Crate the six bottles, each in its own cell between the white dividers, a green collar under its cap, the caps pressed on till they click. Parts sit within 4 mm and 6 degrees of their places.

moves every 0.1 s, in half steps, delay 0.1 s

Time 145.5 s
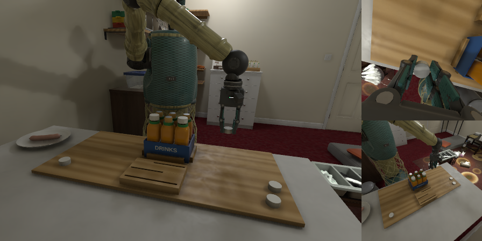C519 R545557416500600500402501522031e453437460

R412434506e415448522
R410438506e415454524
R408442506e413458526
R410448506e415464526
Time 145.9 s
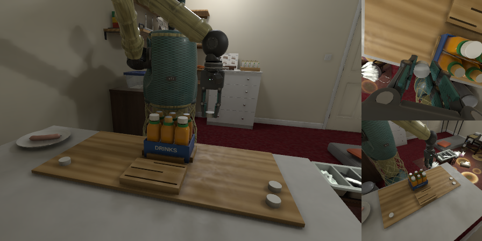C519 R527543417500600500402500522031e434425465

R416460506e423472525
R436484505e447486516
R460502502e470496505
R482510499
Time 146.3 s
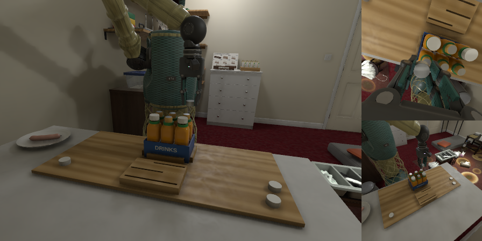C519 R510535418501600500402501522031e418419470

hold
hold
hold
R500512500
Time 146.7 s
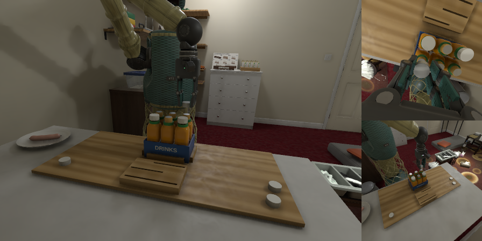C519 R507536418500600501402500522031e417419470

R500526500
R502532500
R502530500
R500528500
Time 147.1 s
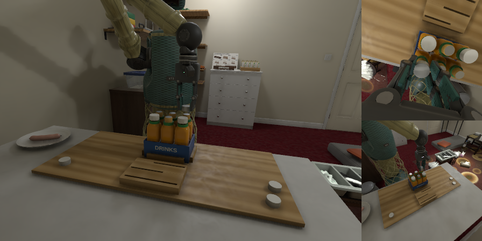C519 R507540418500600501402500522031e418421469

R500524502e502514490
R500526502
R500528500
R500528500
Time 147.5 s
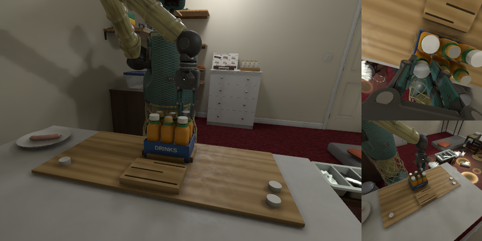C519 R507547418500600501402500522031e420423466

R500530500
hold
R498528500
R498516500
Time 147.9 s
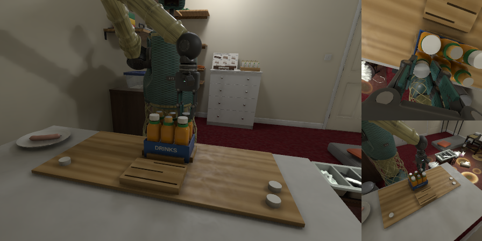C519 R507547418500600500402500522031e420423466

R498506500500500500511
R500502500
hold
hold
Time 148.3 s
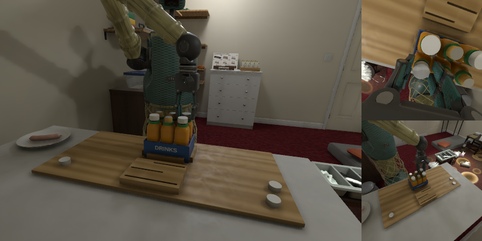C519 R507548418500600500402500522042e420423467

hold
hold
R498478500e488496503
R492456500500500500512e477488511
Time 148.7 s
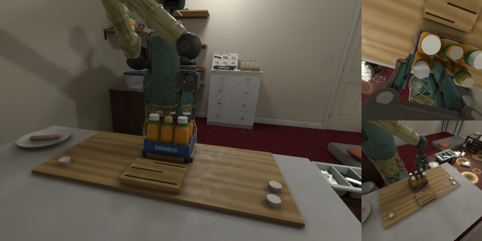C519 R507547418500600500402500522042e420423467

R464448490e459482518
R433458481e439486521
R407472474e423494519
R393488471e417502516
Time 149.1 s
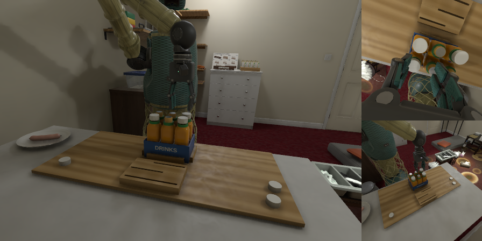C519 R500538416500600500402500522054e411420470

R389496471e417508516
R389502471e421514516
R391508471500500502500e425516515
R391514469e427518515
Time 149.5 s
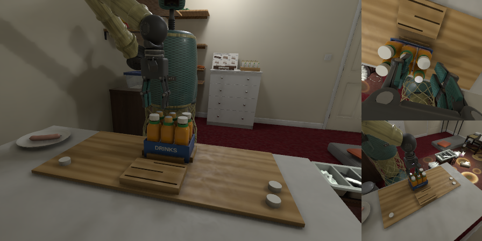C519 R477537410501600500402501522054e393421474

R393518471e431522515
R391522471e433524515
R391524471e437526515
R393528471e439528513
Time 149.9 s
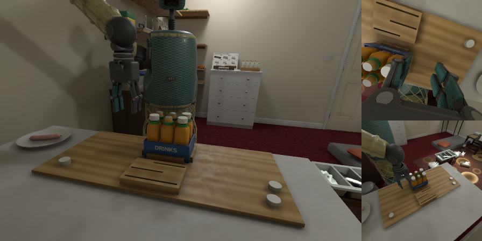C519 R453540404500600501402500522054e377426477

R395534471e443532511
R397538471e448534510
R399544473e452538508
R403550474e456540504
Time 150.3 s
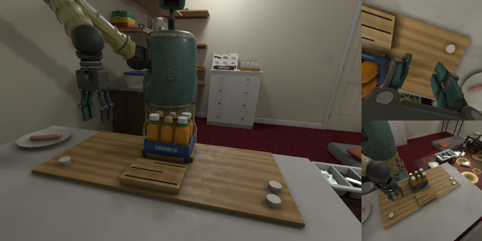C519 R430548397500600501402500522054e364433480

R409560476e462542500
R417568478e468546495
R431578483e476548489
R449580486e487546483
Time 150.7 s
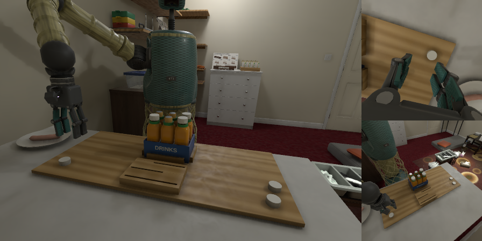C519 R410560392501600501402500522054e355443480

R472568493e497536482
R490548498e503522486
R498522500e502510492
hold
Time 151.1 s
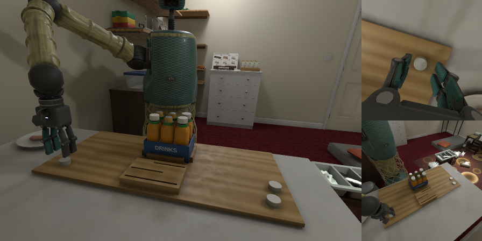C519 R402575390500600501402500522054e353451477

R502498500
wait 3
R502498500
hold
R502498500
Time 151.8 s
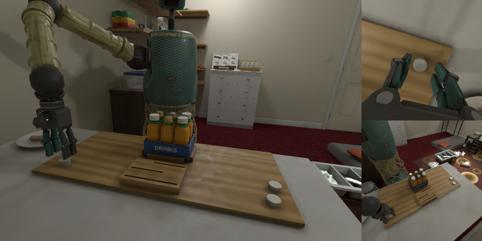C519 R403576390500600500402500522054e353451477

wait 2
R504508502
R508518504
R506526504
R502526502
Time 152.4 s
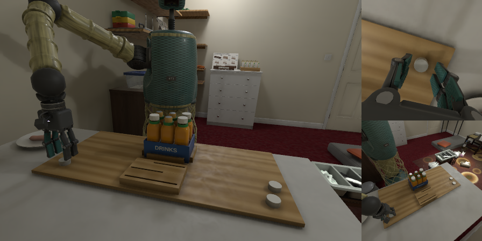C519 R403578390500600500402500522054e354452476

R500522502
R502516502
hold
R502500500
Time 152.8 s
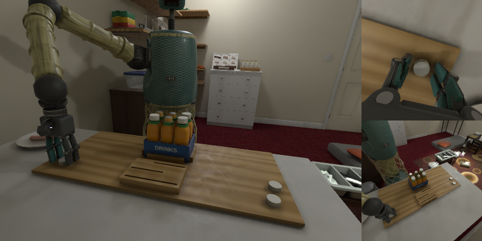C519 R403583391500600501402500522054e355453474

R500498500500500500460
R500500500500500500460
R500500500500500500460
R502498500500500500464
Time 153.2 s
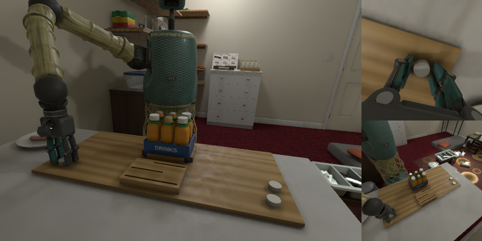C519 R403583391500600501402500522036e355454474

hold
hold
hold
R504480502e496492508
R514458507e495482514
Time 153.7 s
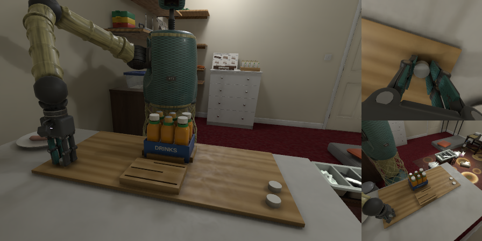C519 R404583391500600501402500522031e355454474

R537440518e505466514
R561434527e518454511
R577432532e526450507
R583436534e530452505
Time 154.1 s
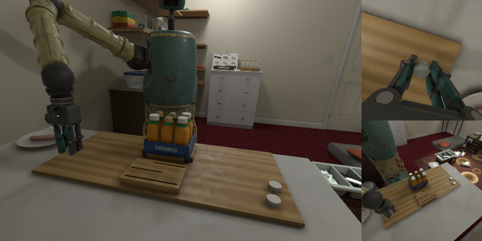C519 R411572394500600500402500522031e356447477

R584440536e534454506
R586444538e536456504
R586444538e538458504
R588446538e540460502
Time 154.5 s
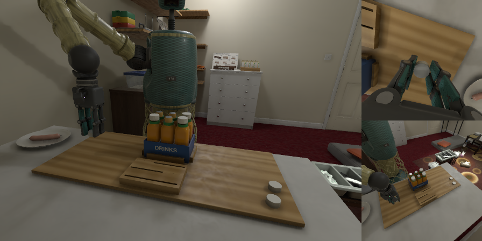C519 R429559401500600500402500522031e363436479

R588448538e542462502
R588450538e544462502
R590450538e546464500
R590452538e550466500
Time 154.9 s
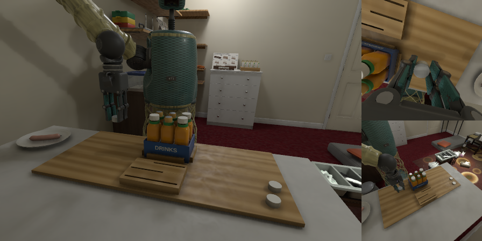C519 R447547410500600500402500522031e373427479

R592456538e552466500
R590460540e554470498
R588466538e554472498
R582474536e552478496
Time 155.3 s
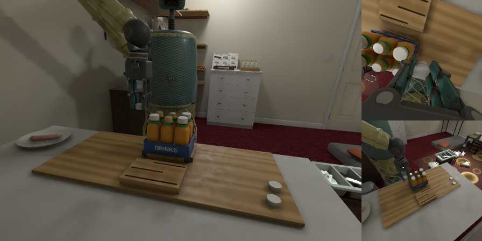C519 R467538418499600500402499522031e384419479

R561492527e542488494
R537506516e526498491
R516508507
hold
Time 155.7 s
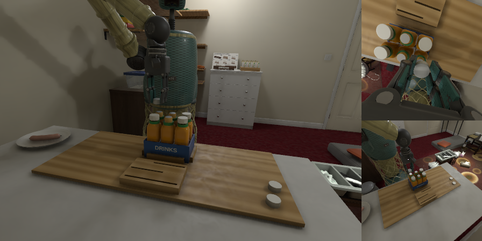C519 R480535424499600500402499522031e394416478

hold
R502512500
R502526500
R502534500
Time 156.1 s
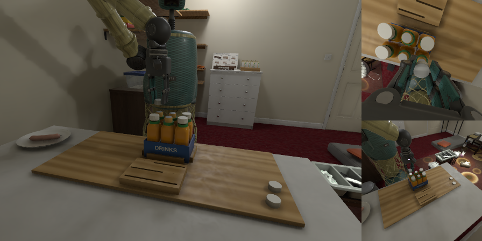C519 R481536424500600500402500522031e394416478

R500532500
R500528500
R500524500e503512488
R500526500e503514488
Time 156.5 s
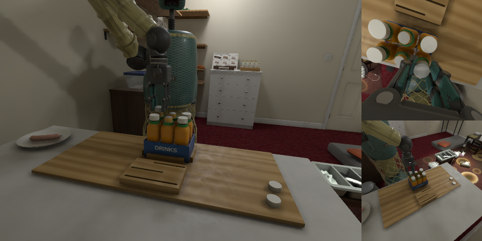C519 R481543424500600501402500522031e397418475

R500528500e507512488
R502526502e508510490
R502530500e509512488
hold
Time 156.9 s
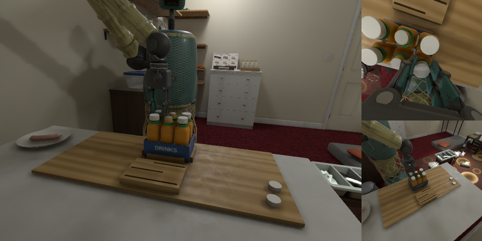C519 R481547424500600500402500522031e397420473

R500526500
R500514500
R500502500502500500511
R500500500
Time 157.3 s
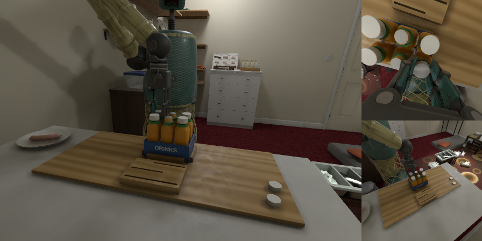C519 R481547424500600500402500522032e397420474

hold
hold
hold
hold
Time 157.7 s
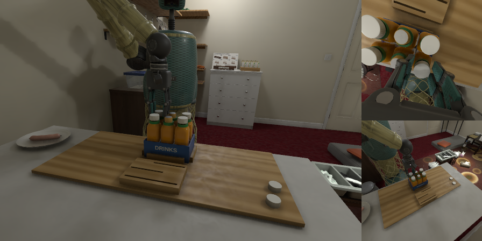C519 R481547424500600501402499522042e397420474

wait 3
R500500500
hold
hold
R500478500
R500458500e487484517
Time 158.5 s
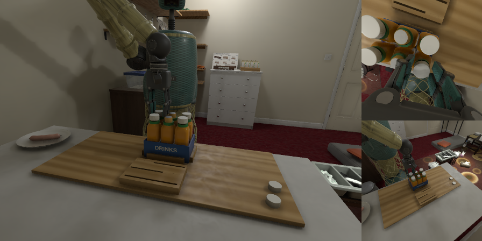C519 R481547424500600501402499522043e397420474

R500450502e485484519
R500460502e489488516
R502480498e496492508
R502494498e500498502
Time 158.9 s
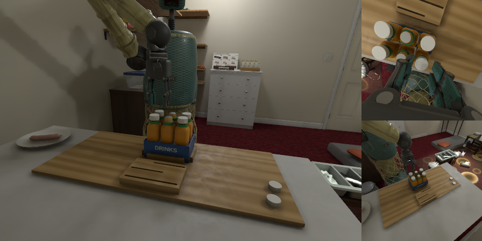C519 R481538424500600501402500522042e395417477

R500500500
hold
B500500501
B502500510
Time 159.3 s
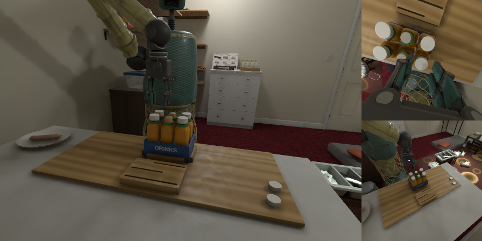C519 R481537424500600501402500522043e395417477

B505500526
R506502498 B507500543
B509501555
B511501562
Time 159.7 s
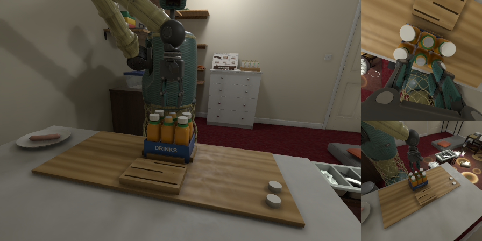C519 R497538422500600501401500513043e403417470

R502498500 B511501562
B510501556
B508500545
R499498502498500499500 B505500529
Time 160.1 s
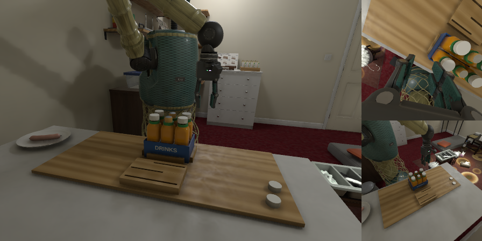C519 R528538423499600501400499495043e428417453

R496498501
R493498502
hold
hold
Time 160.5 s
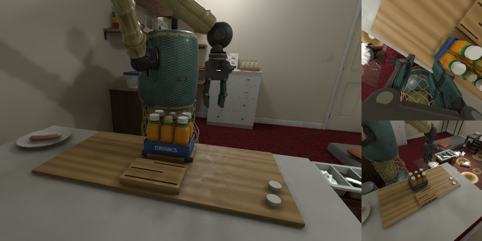C519 R533537424500600500400500492043e435416450

hold
hold
R500500500
hold
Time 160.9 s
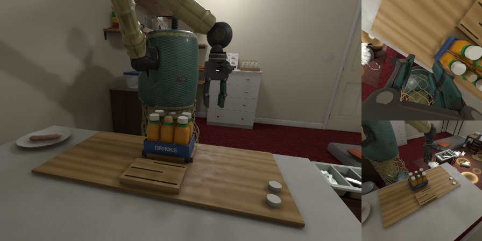C519 R533537424500600500400500492043e435416450

hold
hold
R512510485500506500500
R525522466500512500511
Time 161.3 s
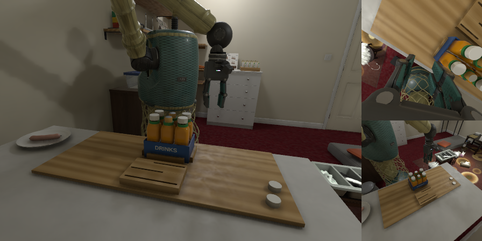C519 R533538423500600500400500492043e435416450

R540536442500514500500e548534473
R550544427500512500500e558548464
R555550418500510500500e563556461
R557552419498510499500e566560464
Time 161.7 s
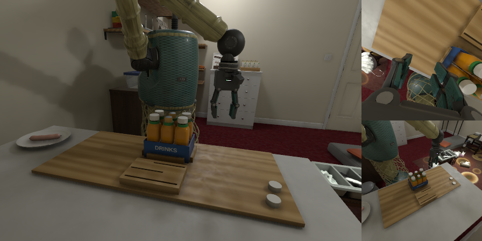C519 R542546410499600501400499502054e444423444

R557552419498510499500e565564468
R557550419498510499500e564566470
R557550419498508499500e563570472
R557552419498508499500e565574474
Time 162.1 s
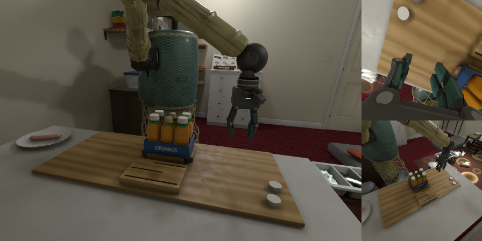C519 R554557392499600501400499509054e459437437

R557554419496510499500e565578479
R555552420496510499500
R551552423499512497500
R547550430498512499500
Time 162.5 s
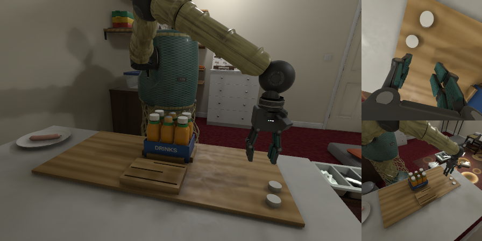C519 R566568375499600501401499516054e473455432

R536540447496508499500
R524528468496504499500
R510512484
hold
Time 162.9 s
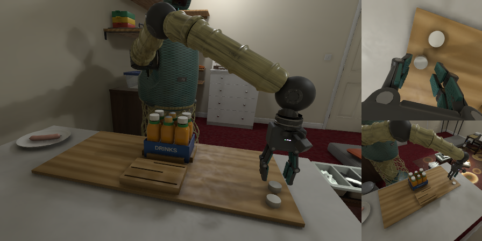C519 R572576365499600501402499521054e484469431

hold
R502498501
R502500501
R501508498
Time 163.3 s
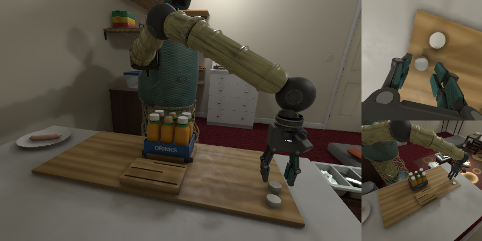C519 R573576365500600500402500521054e485470431

R501518496e498520495
R501526496
R499528497
R500520500
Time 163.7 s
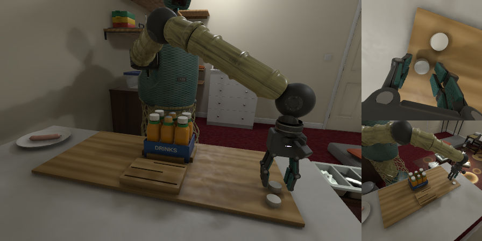C519 R573580364500600500402500521054e485473430

R499514502
hold
R500504500
R502500501500500500460
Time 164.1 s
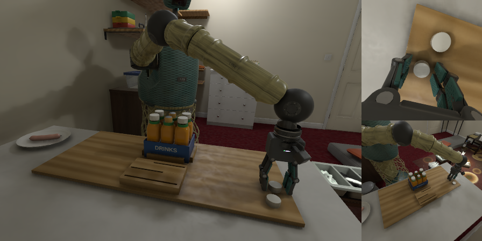C519 R573583364500600500402500521054e486475430

R501500503500500500460
R500498500500500500460
R498498499500500500468
hold
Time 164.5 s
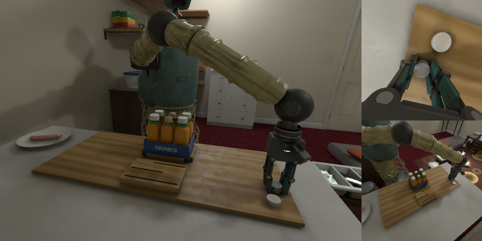C519 R573583364500600500402500521031e486475430

hold
hold
R497478501
R492454505
R470432517
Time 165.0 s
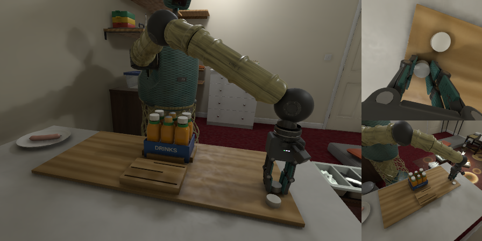C519 R573582364500600500402500521031e485474430

R449424528e437418503
R434424536e420416503
R426432539
R423438542
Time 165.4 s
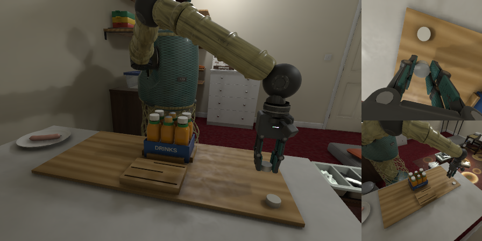C519 R563567370500600499402500521031e473457431

R423442542
R419444543e415434518
R416448544e412440519
R415450546e413442524
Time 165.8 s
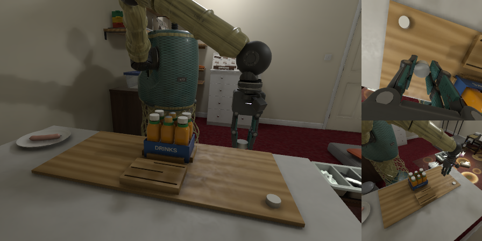C519 R546554379500600499402500522031e455440434

R415452546
R413456545
R413458545e414456533
R413460547e409462535
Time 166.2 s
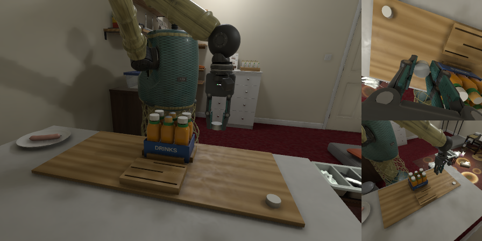C519 R528544389500600500402500522031e437428441

R411462546e410464538
R410466548e410468542
R410470548e410472542
R412482545e415480541
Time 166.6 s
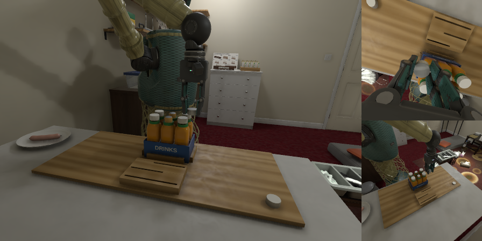C519 R507535400500600500402500521031e412418451

R419492541e423488536
R445508529e449498522
R469516516e476502506
R489514507
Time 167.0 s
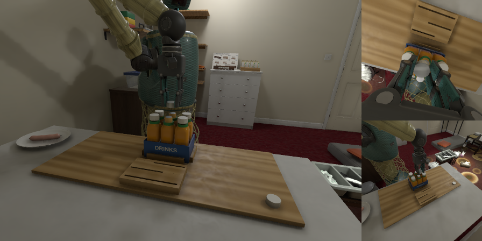C519 R493534407501600500402501521031e401417456

hold
hold
hold
R500512500
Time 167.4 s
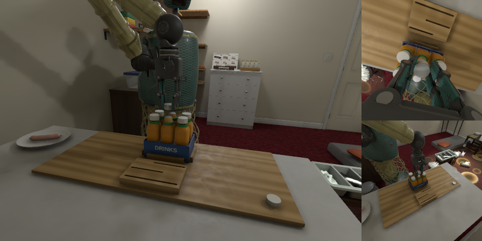C519 R491536408500600500402500522031e400417456

R500526500
R500534500
R500532500
R501528503e504512489
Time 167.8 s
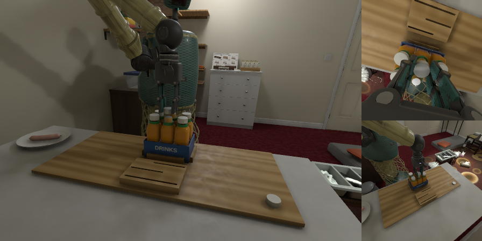C519 R491542408500600501402499522031e402419454

R501524503
R500524500
R500526500
R502528501
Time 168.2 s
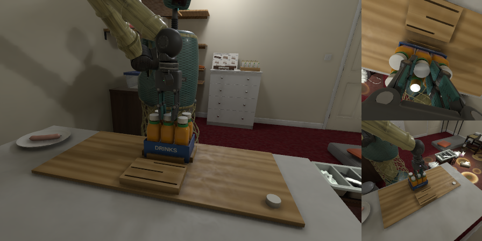C519 R491546408500600500402500521031e403420453

R500532500
hold
R498528499
R498516499e494512494
